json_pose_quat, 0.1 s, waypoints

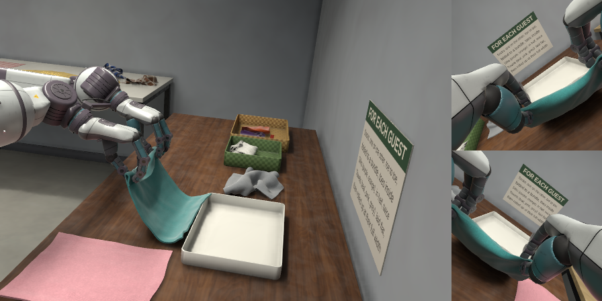R 888 -101 970, 35 -1 -94, 94 7 35, 1, tips 22 47 152, 30 69 154, 6 68 153. L 892 78 970, 35 -1 -94, -93 10 -34, 2, tips 22 -48 152, 29 -71 154, 6 -70 154. Base. Camera 1212 -1053 1402, -9 94 -33, 99 13 9
{"right": {"position": [0.888, -0.101, 0.970], "rotation": [0.132, 0.671, 0.720, 0.117], "gripper": 0.001, "thumb": [0.022, 0.047, 0.152], "index": [0.030, 0.069, 0.154], "middle": [0.006, 0.068, 0.153]}, "left": {"position": [0.892, 0.078, 0.970], "rotation": [0.127, -0.659, 0.731, -0.122], "gripper": 0.002, "thumb": [0.022, -0.048, 0.152], "index": [0.029, -0.071, 0.154], "middle": [0.006, -0.070, 0.154]}, "base": [0.000, 0.000, 0.000]}

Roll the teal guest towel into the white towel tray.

{"right": {"position": [0.857, -0.095, 0.940], "rotation": [0.112, 0.676, 0.722, 0.095], "gripper": 0.000, "thumb": [0.022, 0.055, 0.149], "index": [0.029, 0.062, 0.152], "middle": [0.006, 0.066, 0.152]}, "left": {"position": [0.861, 0.084, 0.940], "rotation": [0.104, -0.661, 0.737, -0.100], "gripper": 0.000, "thumb": [0.023, -0.055, 0.150], "index": [0.029, -0.062, 0.151], "middle": [0.006, -0.067, 0.152]}}
